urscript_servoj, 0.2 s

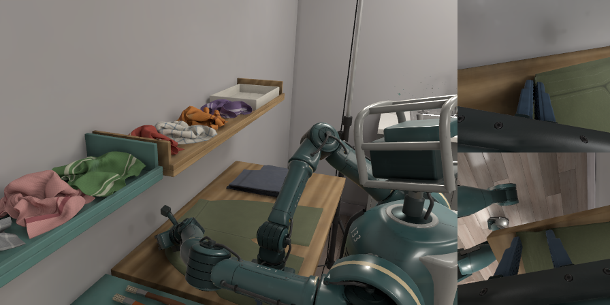R joints 126 -12 -118 103 -55 53 -8, 298 101 815, 0 1 -100, 98 19 0, 39. L joints 91 12 -111 61 -131 31 66, 731 28 819, 79 -25 -56, -29 -96 0, 5. Torso joints 248. Base. Camera -49 805 1509, 53 -78 -33, -83 -56 1
servoj([2.2053, -0.2089, -2.0572, 1.7909, -0.9565, 0.9221, -0.1390]) # right
rq_move(164) # right
servoj([1.5924, 0.2128, -1.9436, 1.0703, -2.2886, 0.5445, 1.1582]) # left
rq_move(244) # left
set_torso([0.248])
set_base([0.000, 0.000, 0.0000])

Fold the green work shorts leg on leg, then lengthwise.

servoj([2.1962, -0.2113, -2.0641, 1.7804, -0.9600, 0.9216, -0.1458]) # right
rq_move(183) # right
servoj([1.5916, 0.2107, -1.9449, 1.0661, -2.2817, 0.5422, 1.1525]) # left
rq_move(249) # left
